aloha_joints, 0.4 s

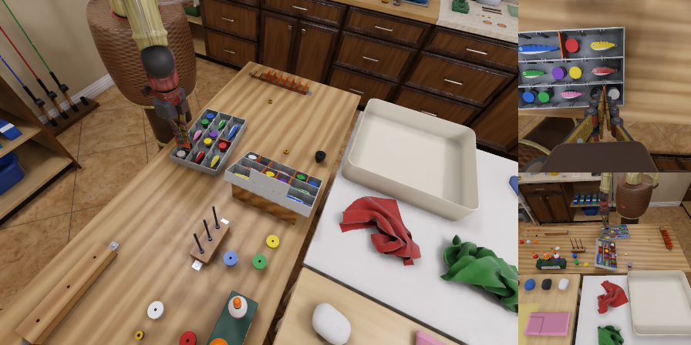R joints 1 21 49 92 1 17 -46, 505 -7 85, 0 0 -100, 70 -72 0, 2. Torso joints 419. Base. Camera 1139 -46 707, -52 29 -81, 43 90 5
[0.017, 0.367, 0.853, 1.614, 0.009, 0.304, -0.800, 0.01, 0.419, 0.000, 0.000, 0.000]

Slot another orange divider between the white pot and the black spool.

[0.016, 0.380, 0.856, 1.605, 0.009, 0.297, -0.799, 0.00, 0.419, 0.000, 0.000, 0.000]
